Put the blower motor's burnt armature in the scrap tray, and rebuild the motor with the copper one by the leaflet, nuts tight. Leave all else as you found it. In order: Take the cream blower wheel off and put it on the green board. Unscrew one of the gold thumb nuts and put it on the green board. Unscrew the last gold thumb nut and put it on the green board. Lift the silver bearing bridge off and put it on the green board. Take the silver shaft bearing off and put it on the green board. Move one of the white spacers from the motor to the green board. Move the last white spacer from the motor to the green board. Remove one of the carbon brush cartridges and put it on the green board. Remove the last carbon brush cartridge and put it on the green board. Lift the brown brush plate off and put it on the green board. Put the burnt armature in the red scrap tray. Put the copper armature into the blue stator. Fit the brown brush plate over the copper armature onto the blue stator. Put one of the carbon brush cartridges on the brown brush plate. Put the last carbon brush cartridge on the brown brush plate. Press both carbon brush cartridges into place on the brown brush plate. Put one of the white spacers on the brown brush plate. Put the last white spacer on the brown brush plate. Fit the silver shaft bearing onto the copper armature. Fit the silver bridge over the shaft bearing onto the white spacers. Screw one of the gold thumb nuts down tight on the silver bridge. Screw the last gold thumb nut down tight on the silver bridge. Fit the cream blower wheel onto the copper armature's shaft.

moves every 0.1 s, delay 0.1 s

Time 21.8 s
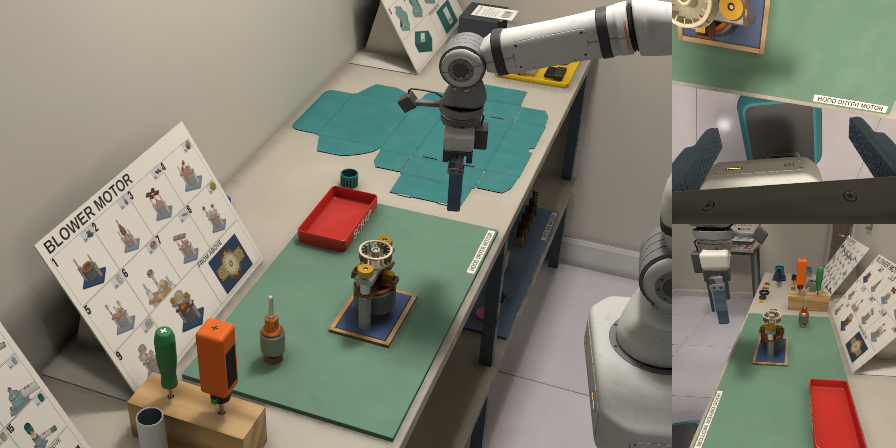C533 R548710597500600500514500599110e635631573

hold
R496497498500494500500
R490493495500485500500
R480492489500476500500
R469495483500468500500
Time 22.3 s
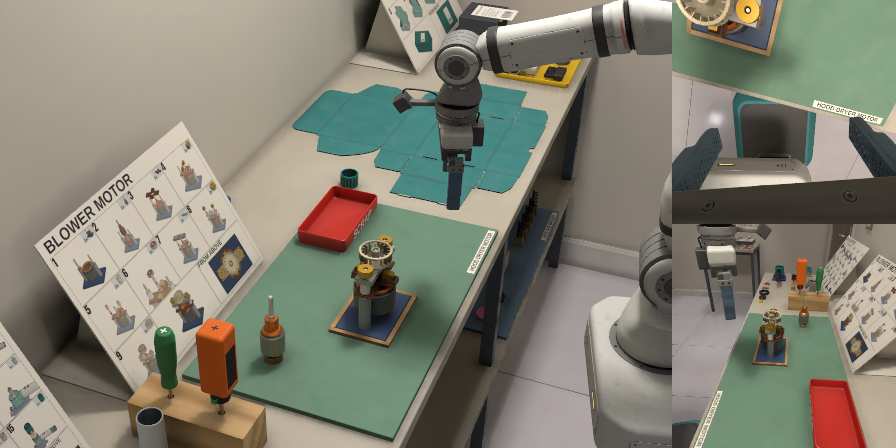C533 R544708595500600500494500600110e632631573

R461499479500464500500
R457503477500463500500
R459506478500464500500
R463509480500465500500
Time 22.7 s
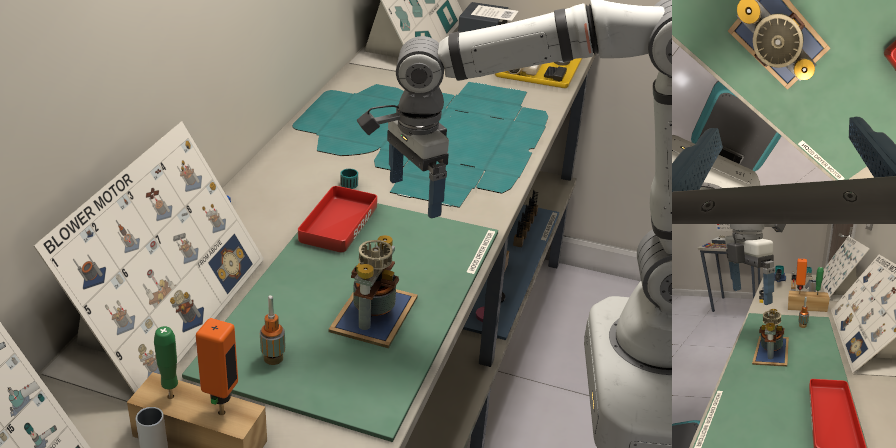C533 R528709586501600500448500586110e621632574

R472511485500470501500
R482511491499478501500
R492508496499487501500
R497503498500495501500
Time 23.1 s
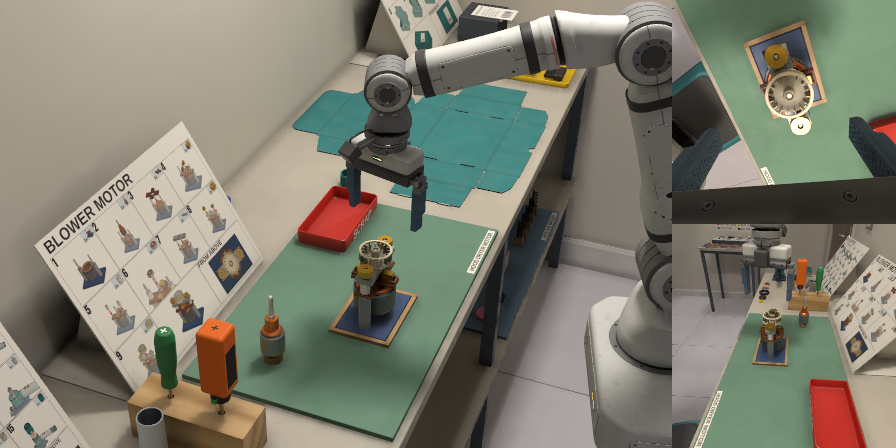C533 R518713581500600500419500559110e609635574

R500500499
R500500500500500500500
R500500501
R500500501500500500460
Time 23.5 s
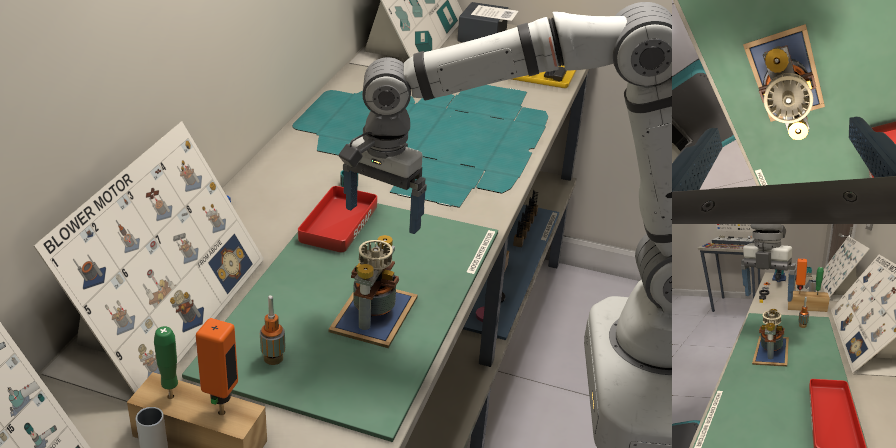C533 R517714580500600500417500556110e608635574

R499506500
R497516498
R495523497
R494525498500499500500
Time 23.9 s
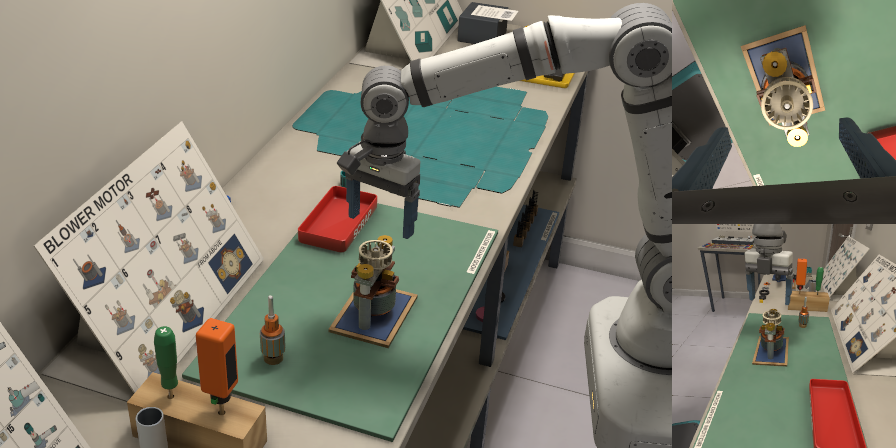C533 R516720580500600500417500556084e606636574

R495521499
R498518499
R500517500
R500520500
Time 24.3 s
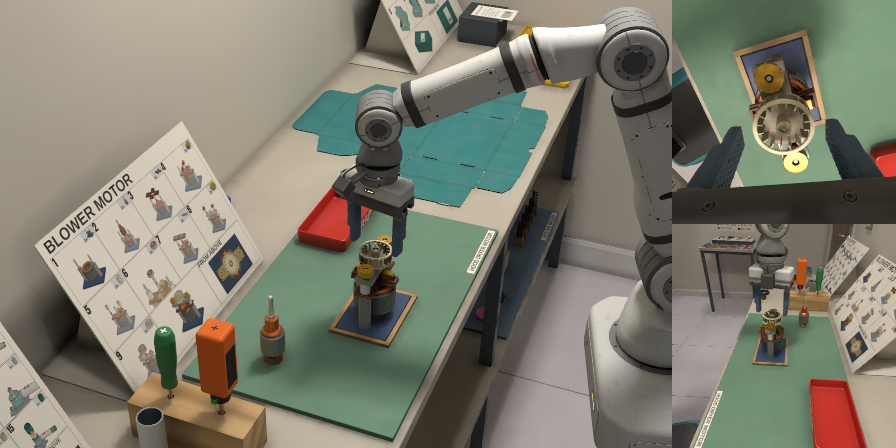C533 R515728579500600500417500556070e602637574

R500519500
R500514500
R501507500
hold
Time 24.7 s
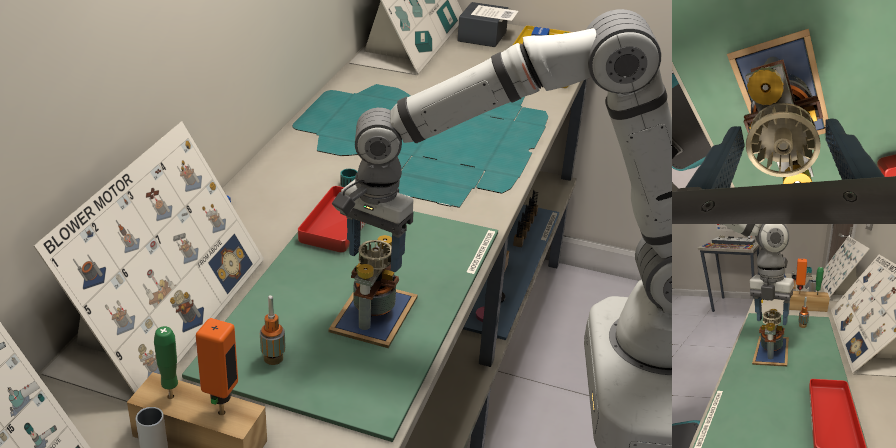C533 R515734579500600500417500556070e600638575

hold
R500499500500500500460
R500499500500500500460
R500500500500500500460
R500500500500500500460
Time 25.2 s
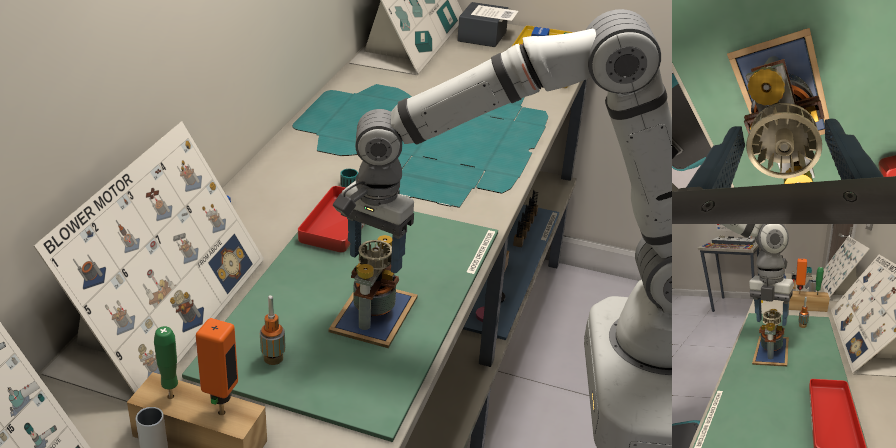C533 R515735579500600500417500556065e600638575

R500500500500500500460
R500500500500500500490
R500500500500500500490
R500500500500500500490
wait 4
R500492500
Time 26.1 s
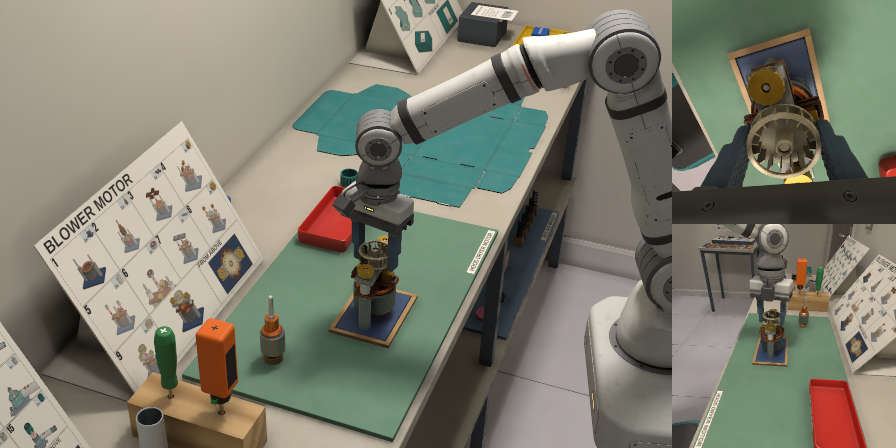C533 R515735579500600500417500556054e600638575

R500483500
R500473500
R500469497500503500500
R499476482500519500500
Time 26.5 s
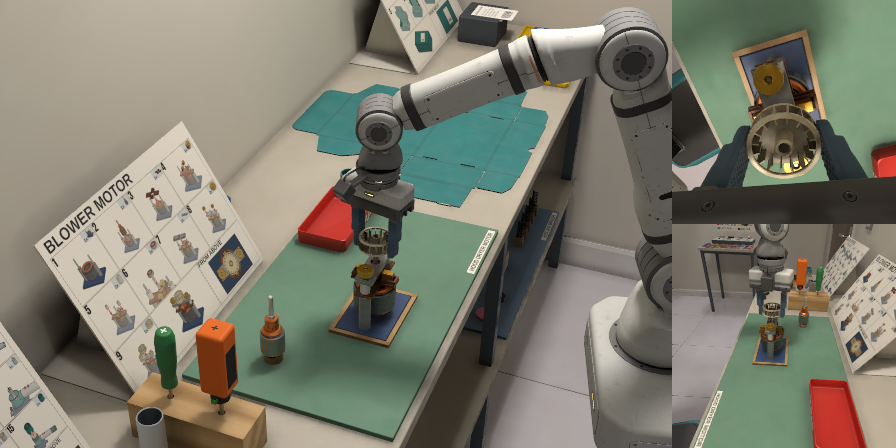C533 R515724579500600500418500557054e604637574

R499488465500536500500
R498502453500543500500
R498512448499542500500
R498521447499540500500
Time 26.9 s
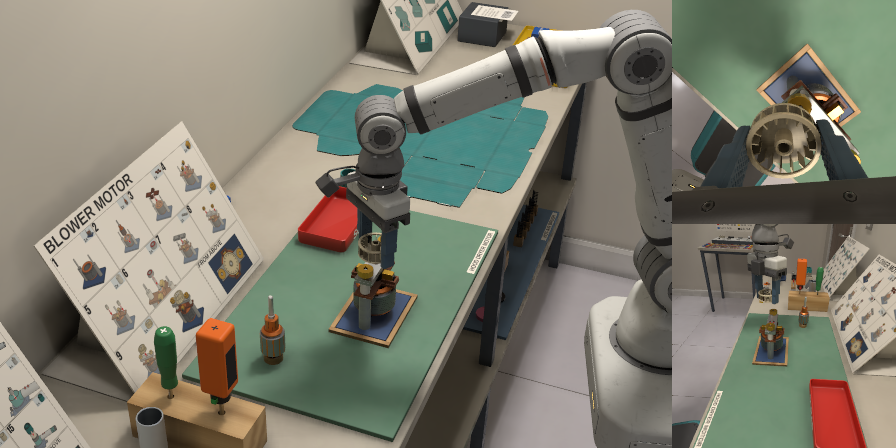C533 R514723563500600501456499590054e604637571

R498526448499539500500
R498533453499537500500
R498539459499534500500
R499546469499530500500
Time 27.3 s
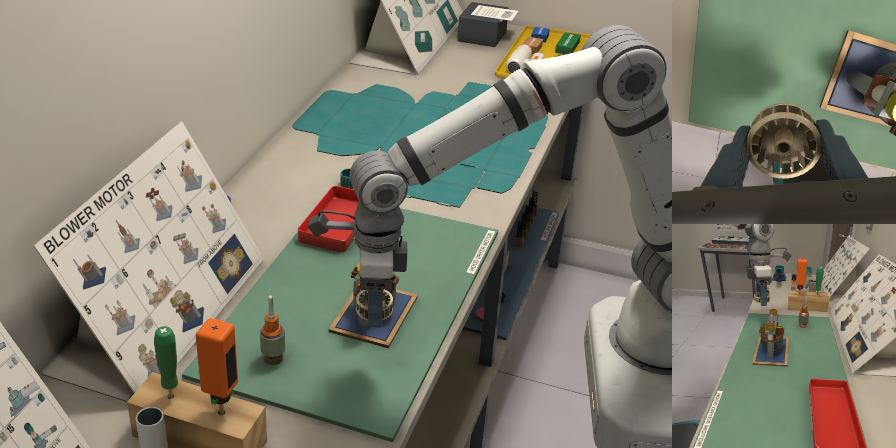C533 R514735542500600500511499599054e598639563

R499550479499525501500
R500547490499515501500
R500539497
R501527500
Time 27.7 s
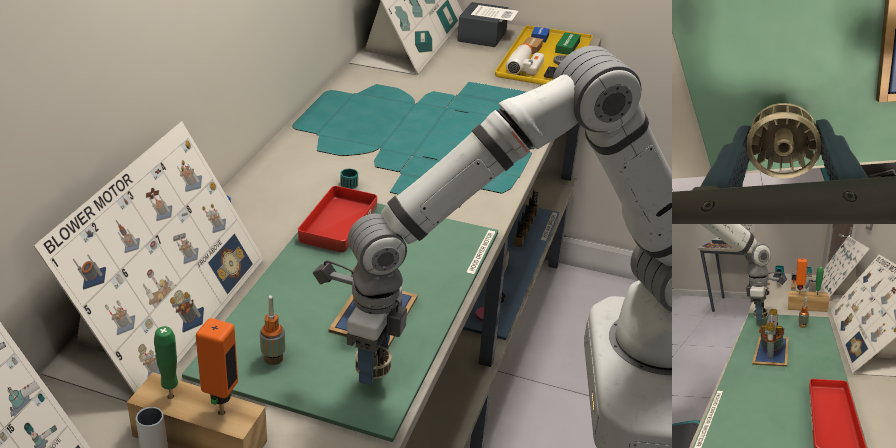C533 R513757534500600500540500592054e587646557

R500517500
R501508500
hold
hold
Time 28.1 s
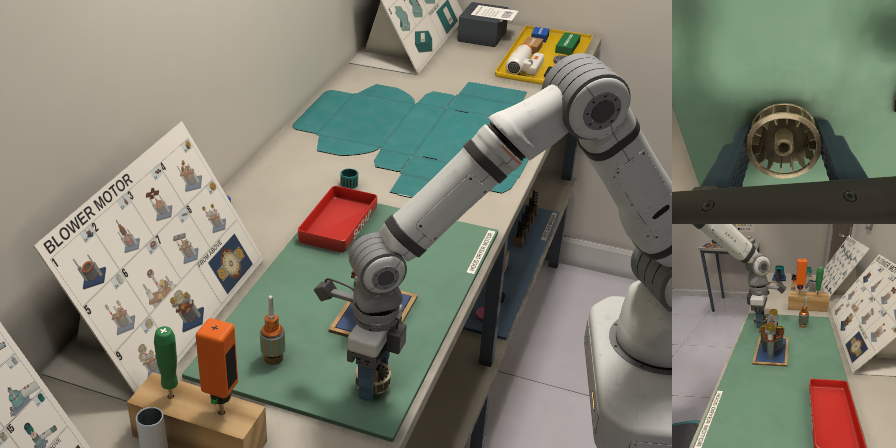C533 R514761534499600499540501592054e585647557

R500501500500500499516
hold
hold
hold
hold
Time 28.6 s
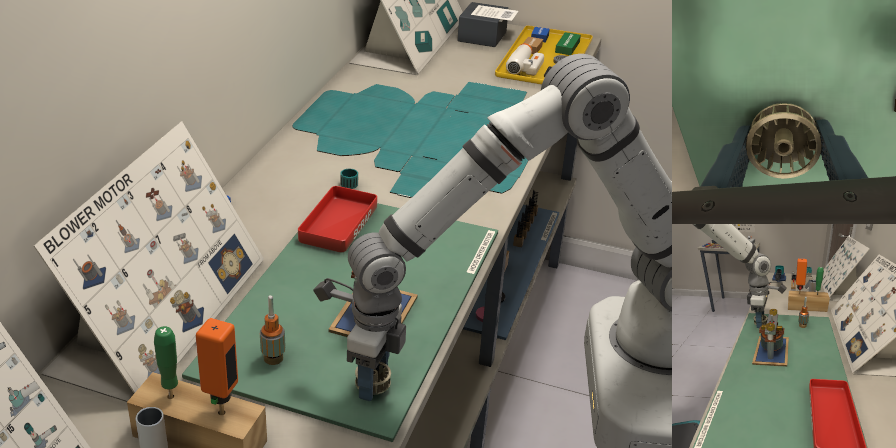C533 R513761534500600500540500592054e585647557

hold
hold
hold
R500495500500501500500
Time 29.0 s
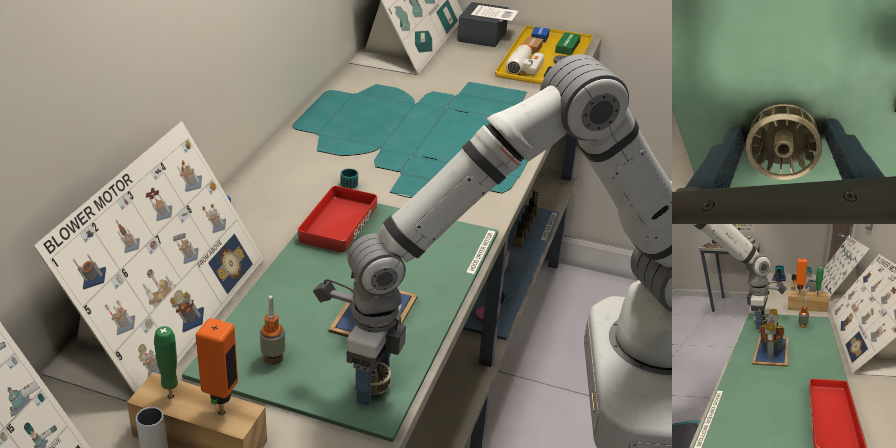C533 R513762534500600500540500592070e585647557

R500486500500502500500
R500476500500509500500
R501466500500521500500
R501459508501532500466
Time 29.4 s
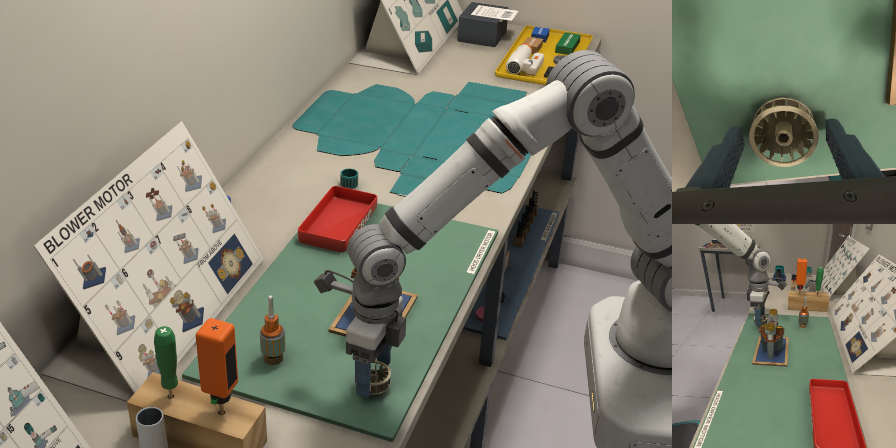C533 R513756534500600499545500589070e587646557

R502454523501541500500
R504456537500547500500
R506462548500548500500
R506470554500548500500
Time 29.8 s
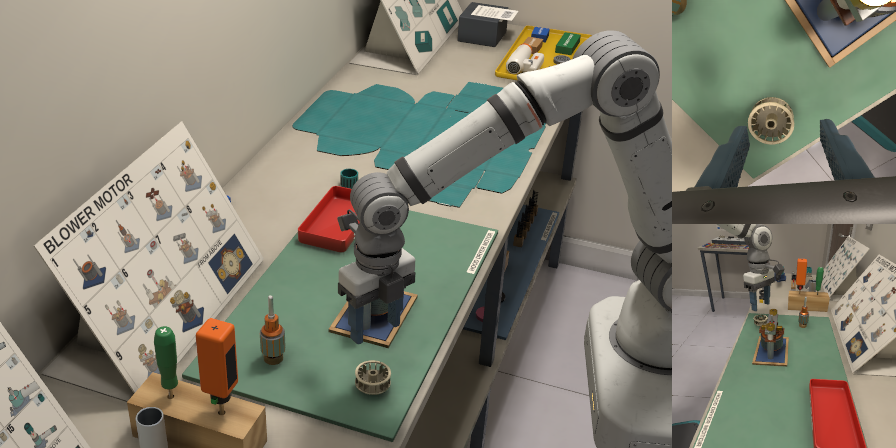C533 R514738543500600500587500550056e597640563

R506475557500548500500
R507479558500548500500
R507483559501548500500
R506491557501546500500
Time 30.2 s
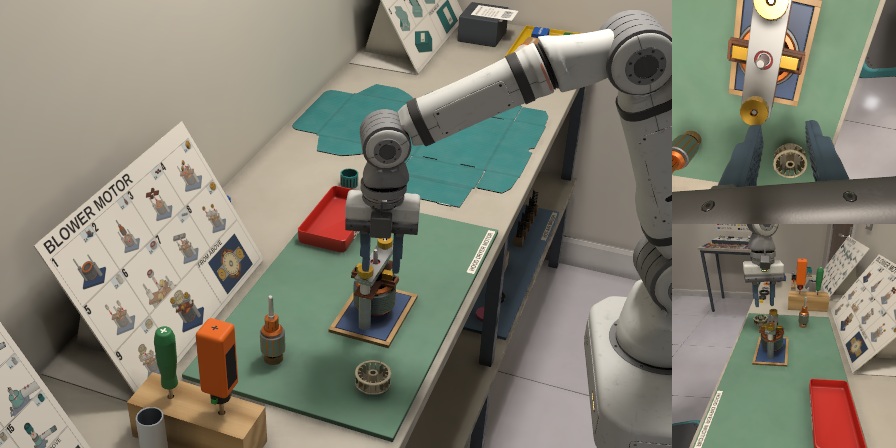C533 R517726567500600499598500480036e605636571

R505502552500543500500
R504513538500536500500
R502522518501528500500
R500523503501519499500
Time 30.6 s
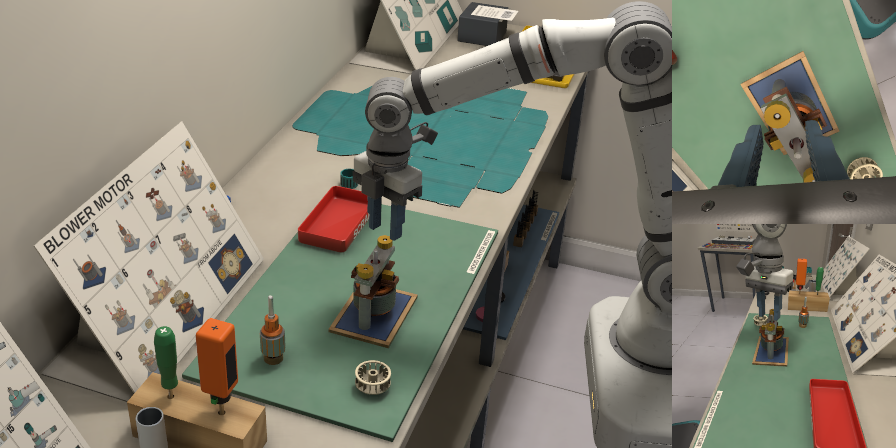C533 R519727590500600499563500422036e605636577

R500517499501509500500
R500510500500503500464
R501503500500501500500
hold
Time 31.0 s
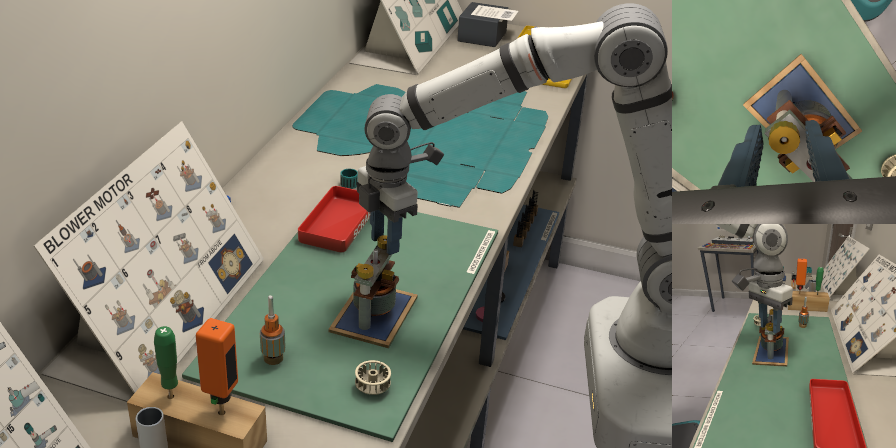C533 R519734590500600500552500414035e603637577

R500500500
hold
hold
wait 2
R500500500500477500500
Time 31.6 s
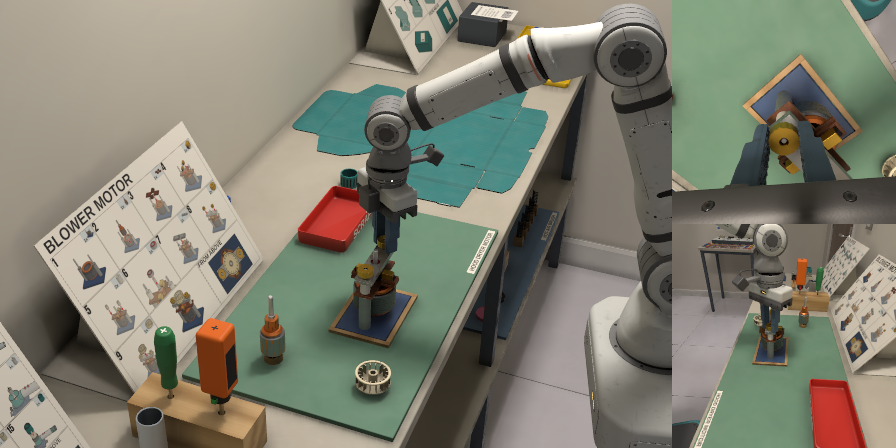C533 R519734590500600500552500414024e603637577

R500500500500454500500
R500500500500445500500
R500500500500445500500
R500500500500445500500
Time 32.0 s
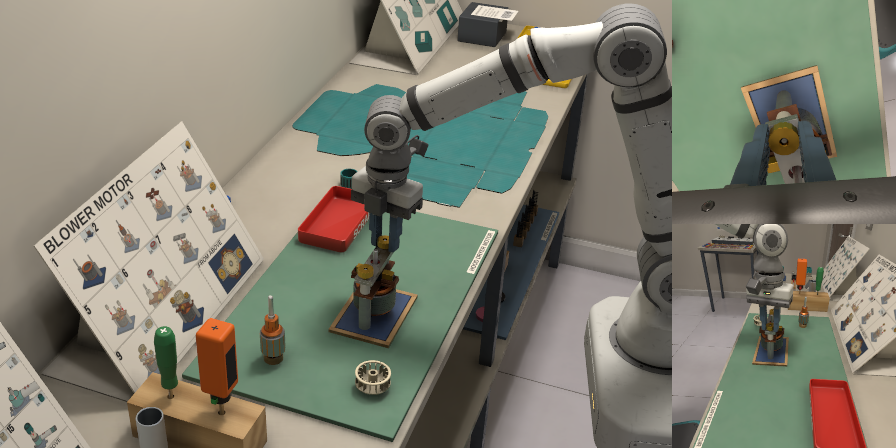C533 R519734590500600500588500453024e603637577

R500500500500445500500
R500500500500444500500
R500500500500444500500
R501500500500445500500
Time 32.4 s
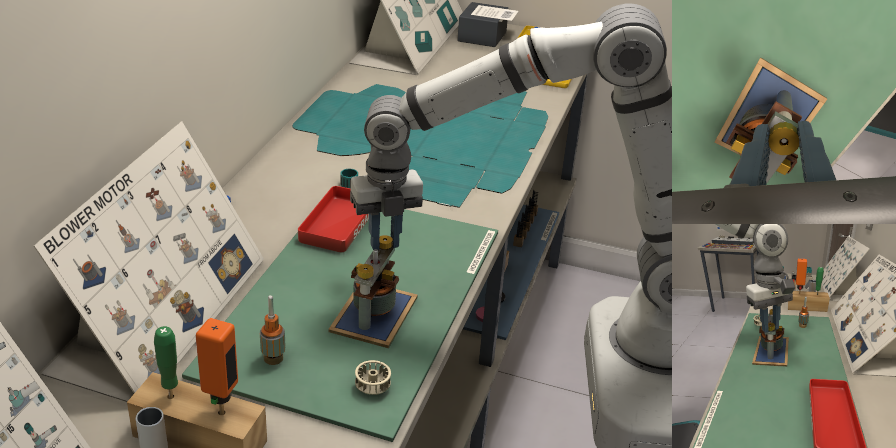C533 R519734590500600500590500543024e603637577

R501500500500445500500
R501500500500445500500
R501500500500445500500
R501500500500445500500
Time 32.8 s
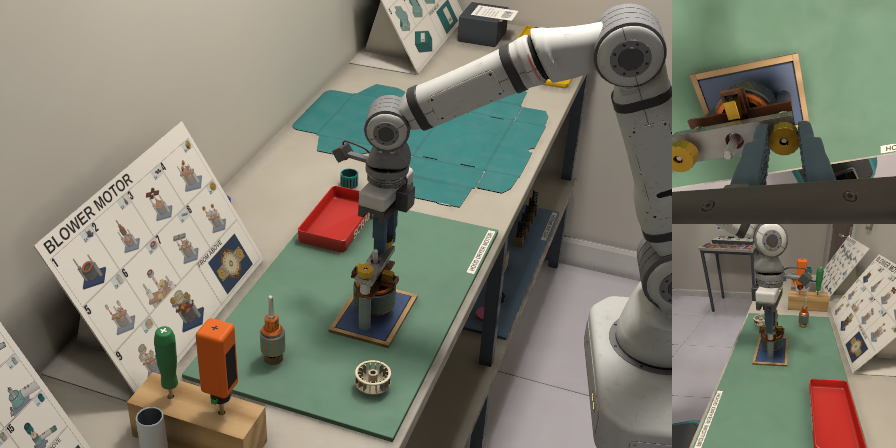C533 R519734590500600500539500592024e603637577

R501500500500445500500
R501500500501445500500
R501500501501444500500
R501500501501444500500
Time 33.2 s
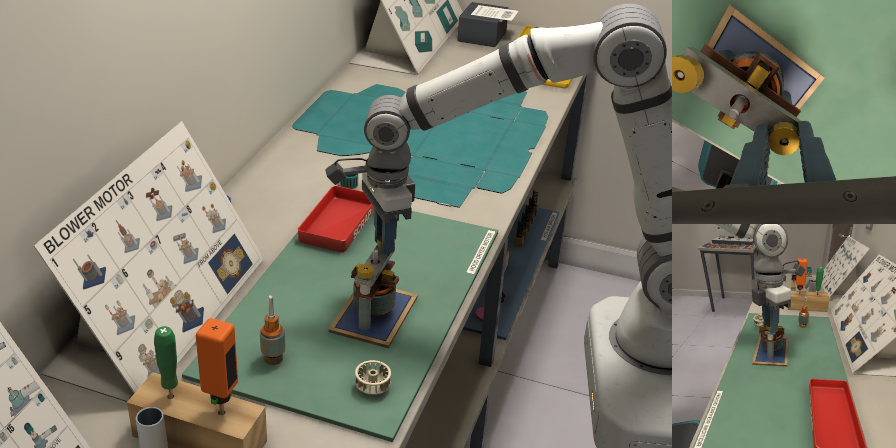C533 R519734589500600500459500591024e603637577

R501500501501445500500
R501500501501445500500
R501500501501445500500
R501500501501445500500
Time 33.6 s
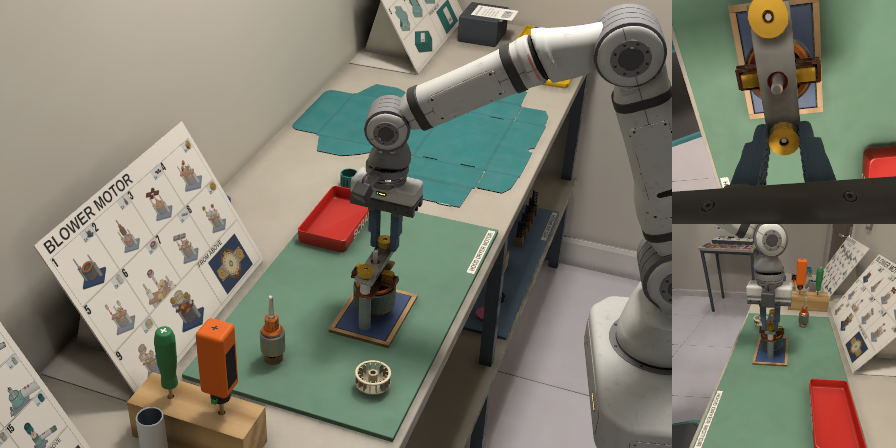C533 R519734589500600500402500521024e603637577

R500500501501445500500
R500500501500445500500
R500500501500444500500
R500500501500444500500
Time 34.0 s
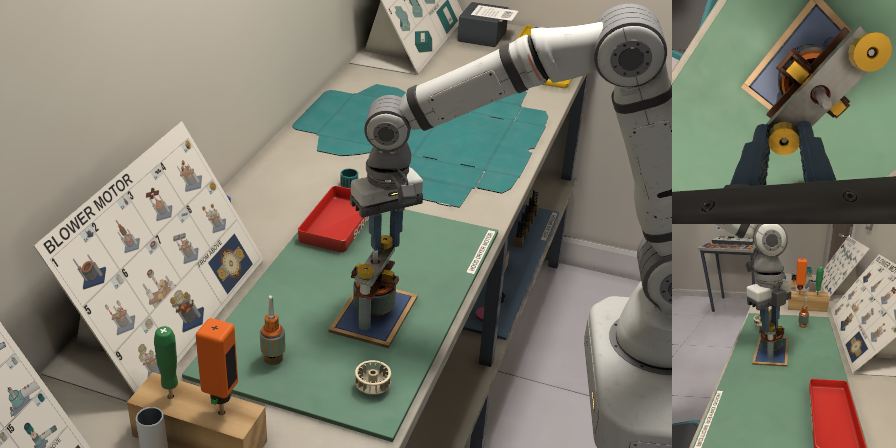C533 R519734589500600500418500443024e603637577

R500500501500449500500
R500500501500468500500
R500500501500488500500
hold
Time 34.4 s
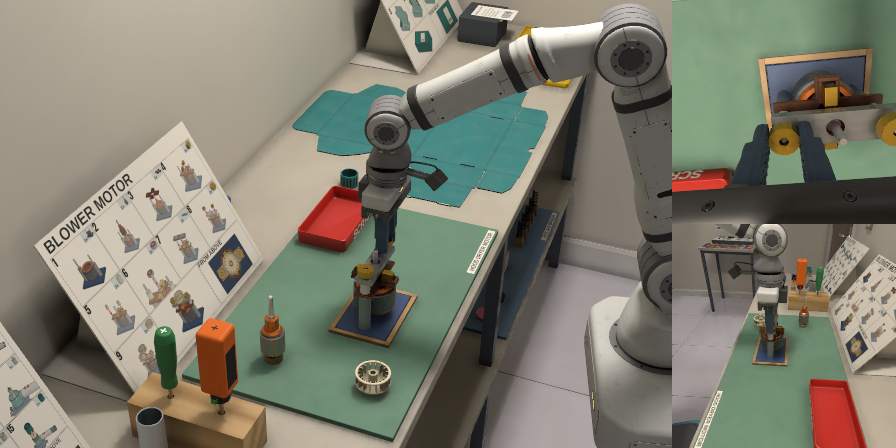C533 R519734589500600500463500407024e603637577

hold
R500500501500501500510
R500500501500501500508
hold
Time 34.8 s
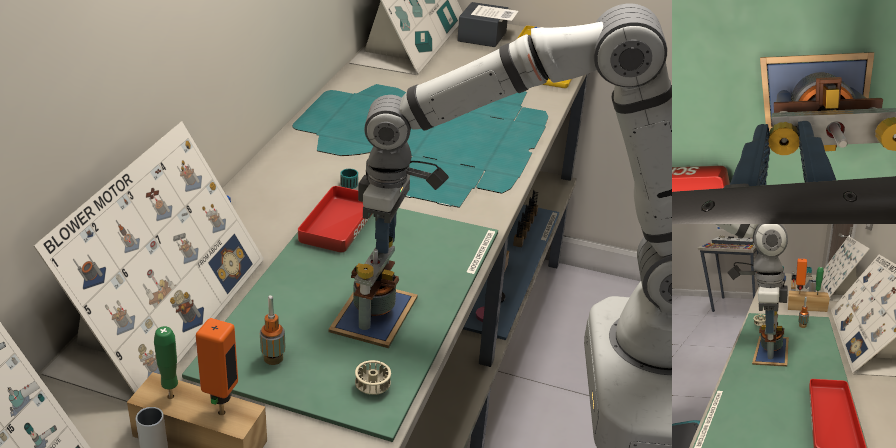C533 R519734590500600500465500406025e603637577

hold
R500500499500504500500
R500500500500524500500
R500500500500546500500
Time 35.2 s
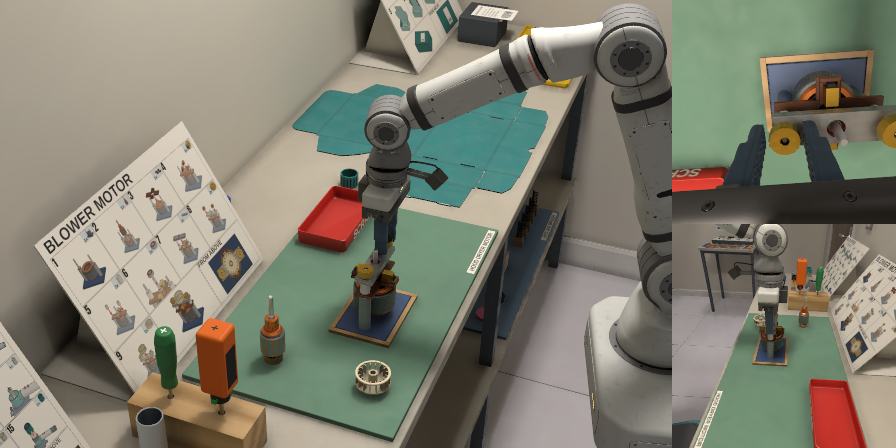C533 R519734590500600500459500409032e603637577

R500499500500556500500
R500499500501558500500
R500500500501558500500
R500500500500558500500
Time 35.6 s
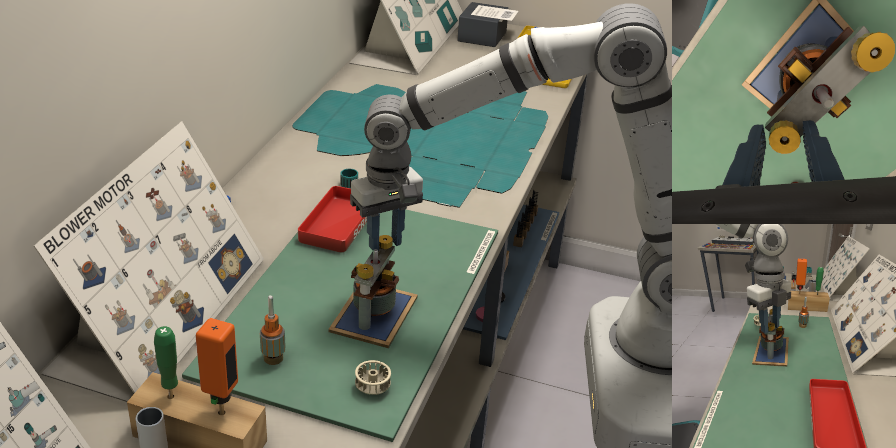C533 R519734590500600500402500479032e603637577

R500500500500558500500
R500500500500558500500
R500500499500558500500
R500500500500558500500
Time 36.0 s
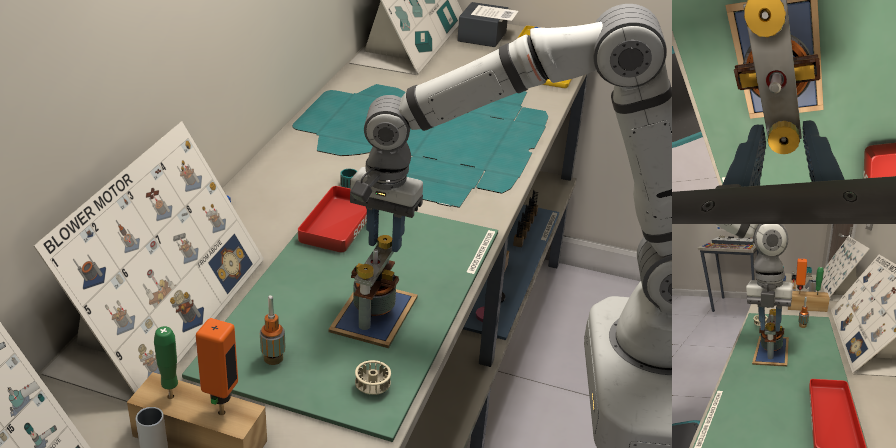C533 R519734590500600500421500561032e603637577

R500499500500558500500
R500500500500558501500
R500500500500558501500
R500500500500558500500
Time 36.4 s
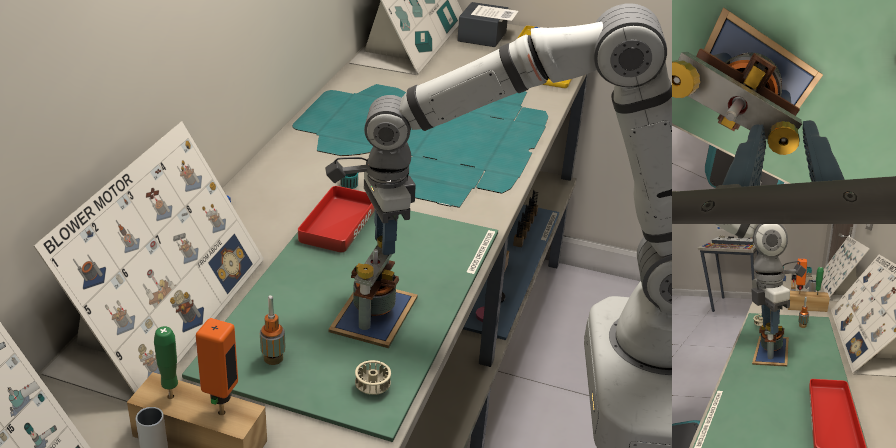C533 R519734590500600500485500599032e603637577

R500499500500558500500
R500500500500558500500
R501500500500558500500
R500500500500558500500
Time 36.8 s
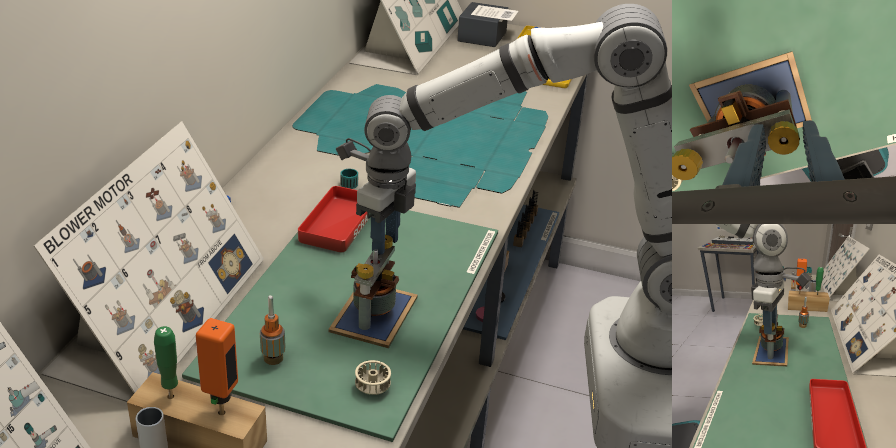C533 R519734590500600500574499568032e603637577

R500499500500558501500
R500499500500558501500
R500500500500558500500
R500500500500558500500
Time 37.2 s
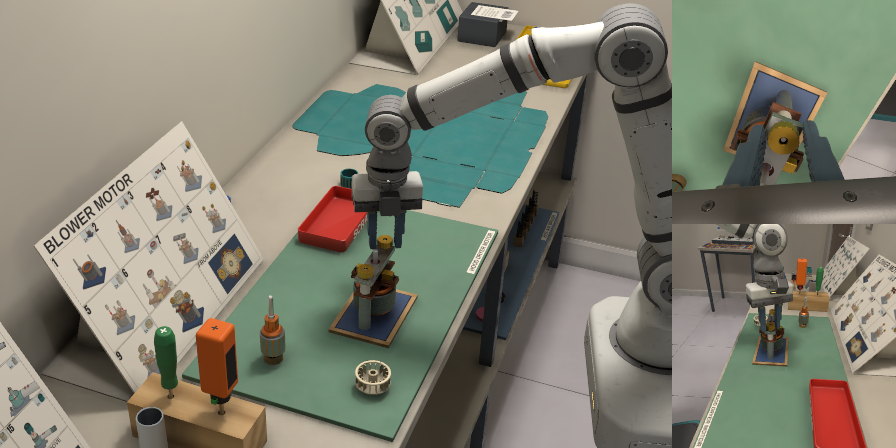C533 R519733590500600500600500498032e604637577

R500500500500558500500
R501500500500558501500
R500500500500558501500
R500499500500554500468
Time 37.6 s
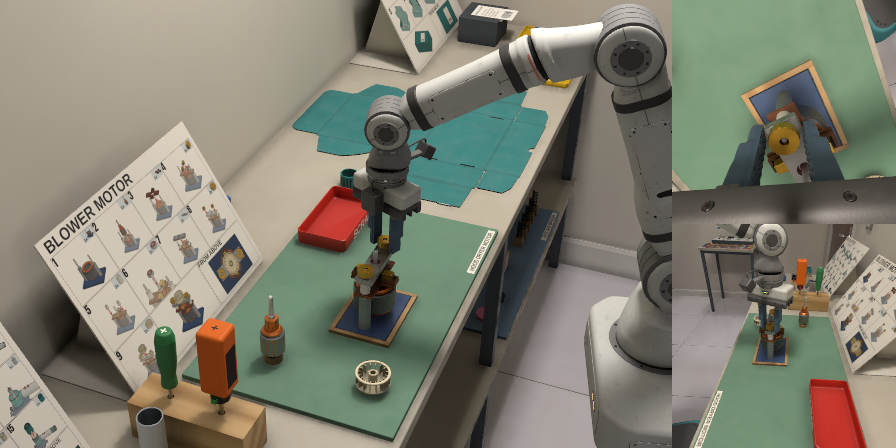C533 R519734590500600500554500416032e603637577

R500499500500534500500
hold
R500500500500502500500
hold
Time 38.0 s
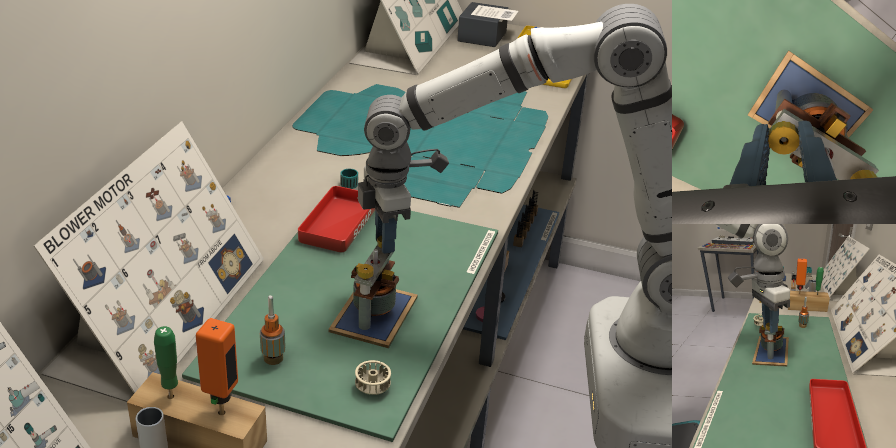C533 R519733590500600500526500404024e603637577

hold
R500500500500495500500
R500500500500475500500
R500500500500454500500
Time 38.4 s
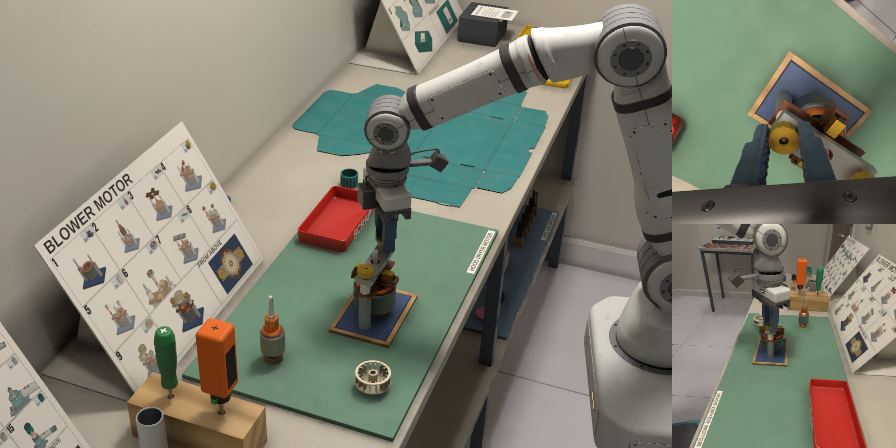C533 R519733590500600500541500409024e603637577

R500500500500444500500
R500500500500442500500
R500500500500442500500
R500500500500442500500
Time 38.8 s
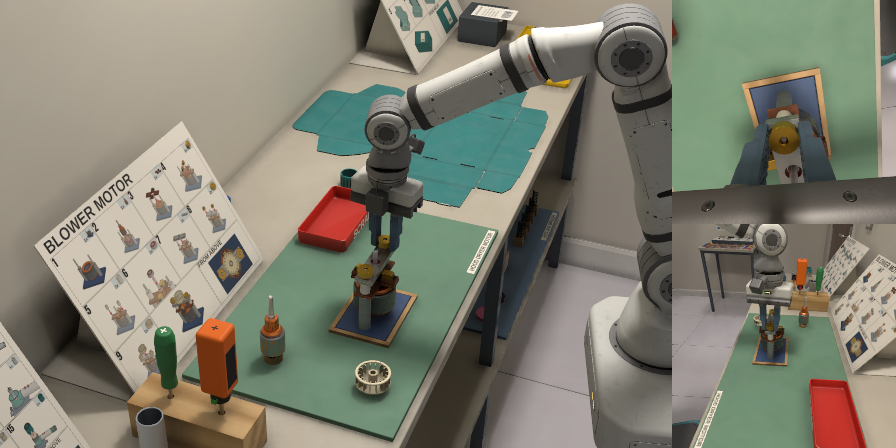C533 R519733590500600500592500461024e604637577

R500500500500442500500
R500500500500442500500
R500500500500442499500
R500500500500442499500
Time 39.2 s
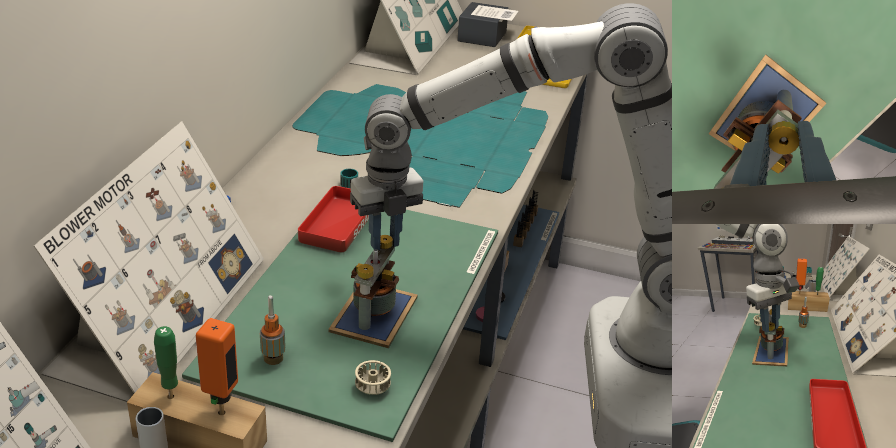C533 R519733590500600500589500545024e604637577

R500500500500442500500
R500500500500442500500
R500500500501442500500
R500500500501442500500
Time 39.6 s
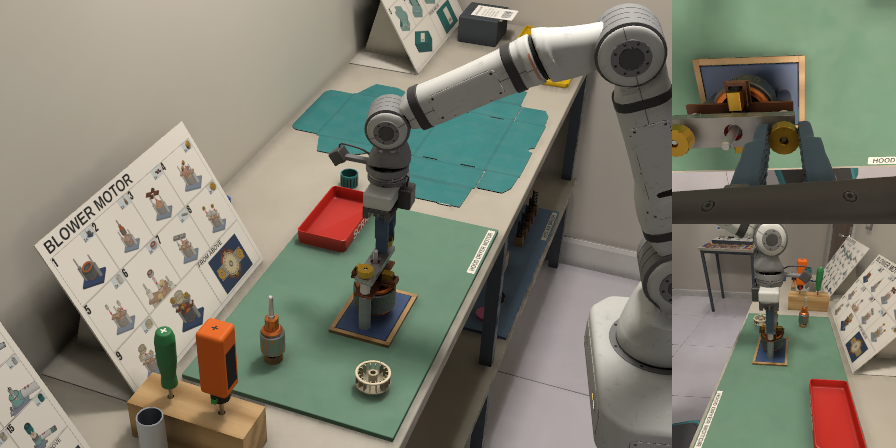C533 R519733590500600500524500597024e604637577

R500500500501442500500
R500500500501442500500
R500500500501442500500
R500500500501442500500
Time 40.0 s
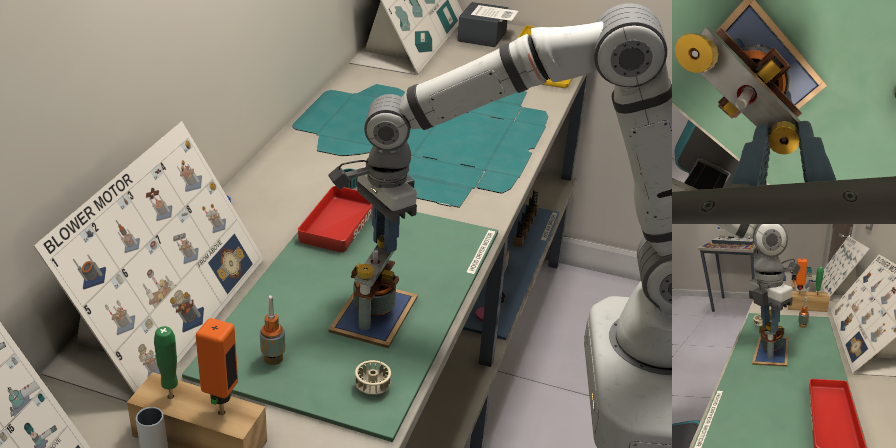C533 R519733590500600500441500581024e603637577

R500500500501442500500
R500500500500442500500
R500500500500442500500
R500500500500442500500
